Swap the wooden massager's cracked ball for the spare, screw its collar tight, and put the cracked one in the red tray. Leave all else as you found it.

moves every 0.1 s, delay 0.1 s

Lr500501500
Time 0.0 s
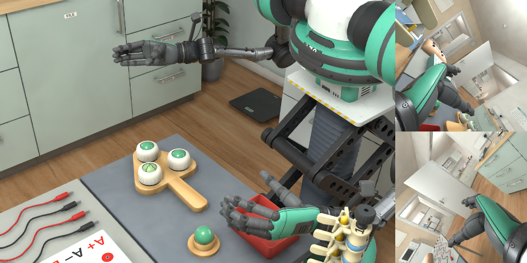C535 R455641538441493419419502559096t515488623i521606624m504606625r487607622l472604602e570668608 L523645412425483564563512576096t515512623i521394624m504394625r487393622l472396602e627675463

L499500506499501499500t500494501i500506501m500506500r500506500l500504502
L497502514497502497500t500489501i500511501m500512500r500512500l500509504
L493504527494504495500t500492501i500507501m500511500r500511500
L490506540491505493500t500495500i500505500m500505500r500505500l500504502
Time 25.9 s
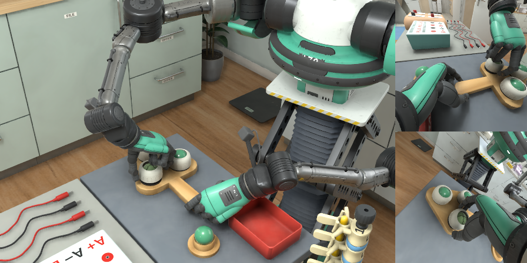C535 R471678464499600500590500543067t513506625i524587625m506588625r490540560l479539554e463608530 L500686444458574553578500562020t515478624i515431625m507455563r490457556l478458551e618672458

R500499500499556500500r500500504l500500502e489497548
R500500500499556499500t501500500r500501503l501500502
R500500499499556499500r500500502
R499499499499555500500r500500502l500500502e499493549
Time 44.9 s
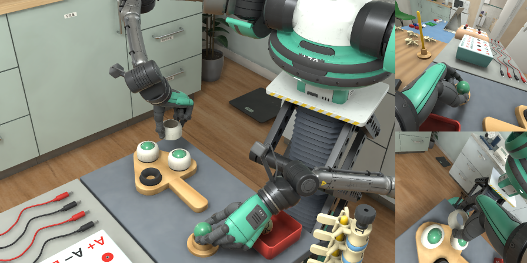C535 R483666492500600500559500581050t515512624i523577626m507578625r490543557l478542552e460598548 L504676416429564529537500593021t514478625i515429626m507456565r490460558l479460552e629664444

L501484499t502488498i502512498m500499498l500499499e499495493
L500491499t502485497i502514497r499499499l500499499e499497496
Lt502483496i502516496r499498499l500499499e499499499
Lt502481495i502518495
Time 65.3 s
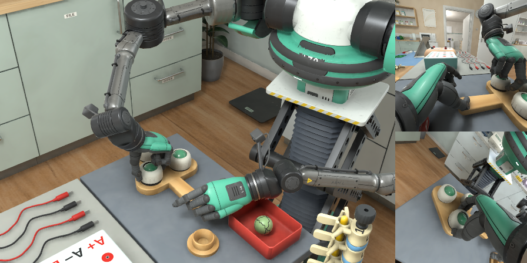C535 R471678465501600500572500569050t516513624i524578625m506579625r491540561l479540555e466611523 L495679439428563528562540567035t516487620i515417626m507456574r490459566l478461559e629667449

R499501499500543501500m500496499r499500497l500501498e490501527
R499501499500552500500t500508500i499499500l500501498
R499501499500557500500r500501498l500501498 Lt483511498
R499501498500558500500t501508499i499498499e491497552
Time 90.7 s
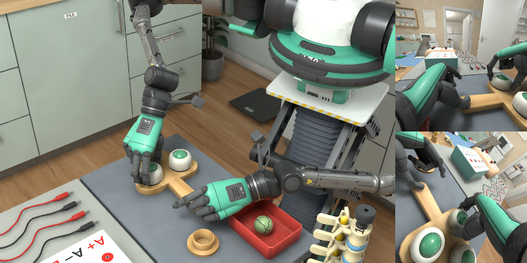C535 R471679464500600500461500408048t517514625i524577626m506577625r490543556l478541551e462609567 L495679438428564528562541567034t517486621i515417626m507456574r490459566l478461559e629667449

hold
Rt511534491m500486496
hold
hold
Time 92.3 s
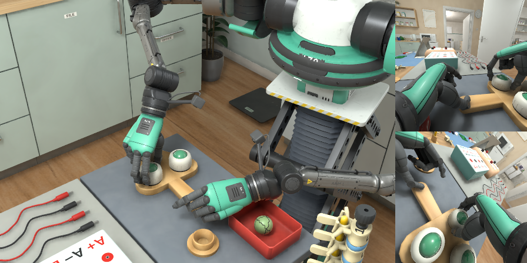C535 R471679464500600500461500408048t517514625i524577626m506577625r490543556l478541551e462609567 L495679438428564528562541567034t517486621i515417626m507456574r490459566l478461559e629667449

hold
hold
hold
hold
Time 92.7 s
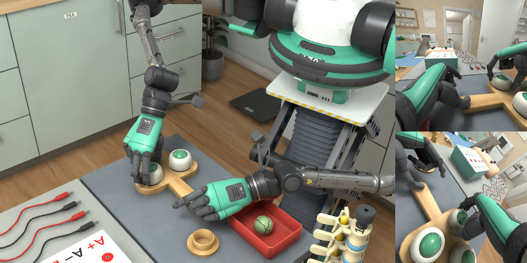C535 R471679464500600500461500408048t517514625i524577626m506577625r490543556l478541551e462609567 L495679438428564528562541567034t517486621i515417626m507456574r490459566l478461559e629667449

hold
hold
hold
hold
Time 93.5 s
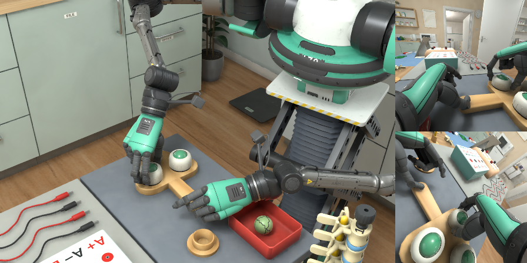C535 R471679464500600500461500408048t517514625i524577626m506577625r490543556l478541551e462609567 L495679438428564528562541567034t517486621i515417626m507456574r490459566l478461559e629667449

hold
hold
hold
hold
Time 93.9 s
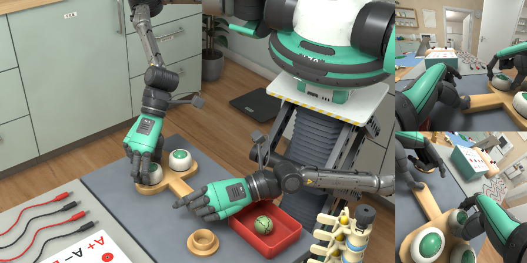C535 R471679464500600500461500408048t517514625i524577626m506577625r490543556l478541551e462609567 L495679438428564528562541567034t517486621i515417626m507456574r490459566l478461559e629667449

hold
hold
Rt510532492i497486497m500487496
R497500499500501500500t505516498i498493499m500493499
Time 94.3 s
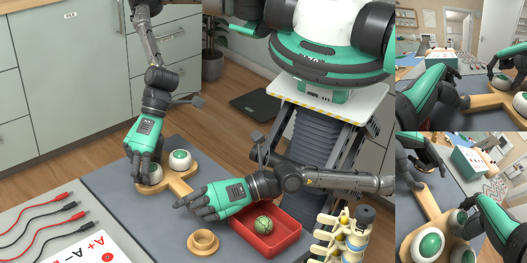C535 R471679464500600500461500408048t517514625i524577626m506577625r490543556l478541551e462609567 L495679438428564528562541567034t517486621i515417626m507456574r490459566l478461559e629667449

R497500499500500500500t500499500i500501500m500500501
R497500499501500501500m500501500
Rt500499500i500502500m500502500 L501506500
Ri500502500m500503500 L501499500
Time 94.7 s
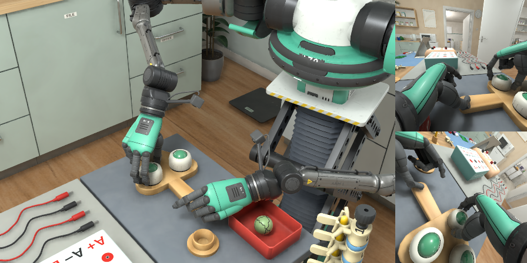C535 R471679464500600500462500408052t517511625i524578626m506578625r490543556l478541551e462609567 L495679438428564528562541567034t517486621i515417626m507456574r490459566l478461559e629667449

R499499500t500499500i500503500m500504500 L503489502t490519499i500494499
R500492500t499493499i500508500m500509500r500500503l501499503 L508476509t491521499i500490500
R500483501500500499500t498496500i500505500m500505500r500497506l500499503 L513466518t496515499
R500473505498500496500t498494500i500508500m500508500r500499504l501498504 L517462524t503500502i500496500
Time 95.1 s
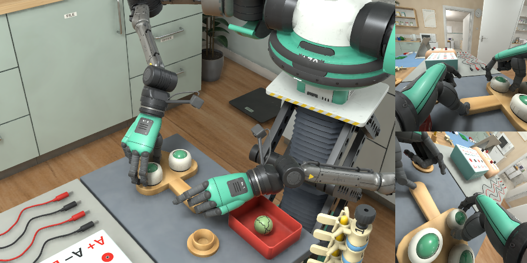C535 R470677464500600500461500408063t517507624i524585626m506585625r490543558l478541553e462608568 L497673440429565528562540567058t508505620i515409626m507456574r490459566l478461559e631667449

R498469511496500492500t499492500i500511500m500511500r500498504l501499504 L518465525t506493504
R497473517495500488500t500490500i500512500m500512500r500498503l501499504 L514473520t506492503e507499503
R496480520494501485500t500493500m500507500r500498503l500500504 L509481514t503496502e504498500
R496484521493501484500r500500502l500500502 L504491507
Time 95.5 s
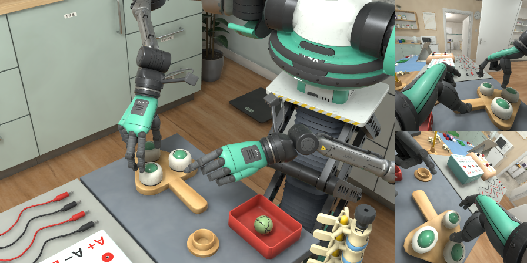C535 R470666468512599494461500408086t515496624i524598626m507598625r490540563l479539558e465606579 L503660449429565527562541567053t514500624i515407626m507456574r490459566l478461559e634667451

R496486521493501483500l500500501
R496486521493500483500r500501501
R496487521493500483500
R496487520494501484500r500500501 L500499500
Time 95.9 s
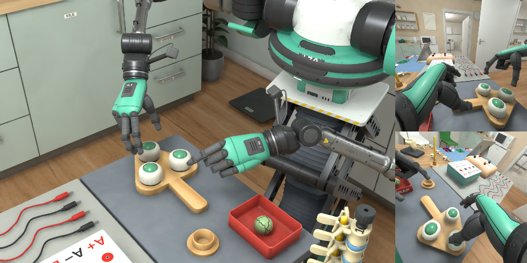C535 R469660477535592484460499408089t515495624i524599626m507598625r490540565l478539559e472605591 L504659450429565527562540567053t515500625i515407626m507456574r490459566l478461559e634667451

R497488518494501485500
R498491513496500489500
R499494509497500492500
R500497504
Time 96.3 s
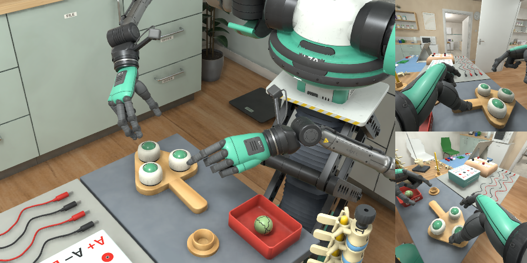C535 R469655483550583477459500409089t515495624i524599626m507598625r490540566l478539559e476605597 L504659450429565527562541567053t515500625i515407626m507456574r490459566l478461559e634667451

hold
hold
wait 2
R501499501
hold
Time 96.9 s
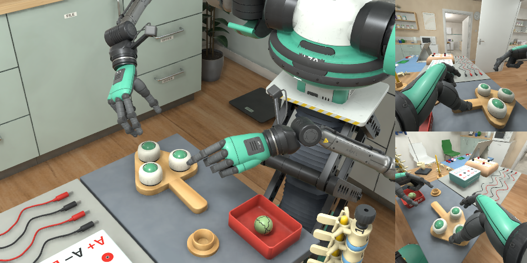C535 R469655484552582476459500409089t515495624i524599626m507598625r490540566l478539559e476605597 L504659450429565527562541567053t515500625i515407626m507456574r490459566l478461559e634667451

hold
hold
hold
hold
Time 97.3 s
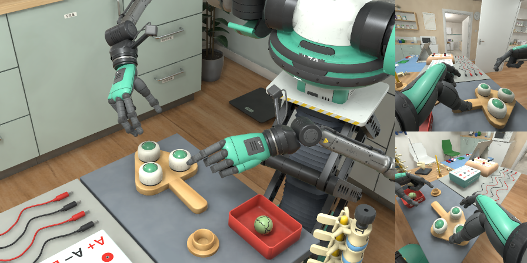C535 R469655484552582476459500409089t515495624i524599626m507598625r490540566l478539559e476605598 L504659450429565527562541567053t515500625i515407626m507456574r490459566l478461559e634667451

hold
hold
hold
hold
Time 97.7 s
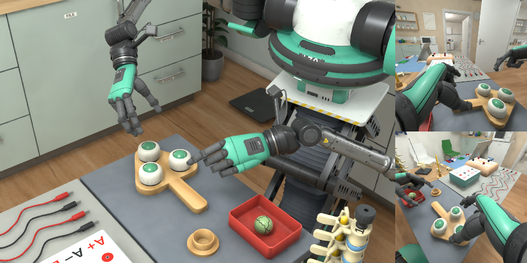C535 R469655484552582476459500409089t515495624i524599626m507598625r490540566l478539559e476605598 L504659450429565527562541567053t515500625i515407626m507456574r490459566l478461559e634667451

done
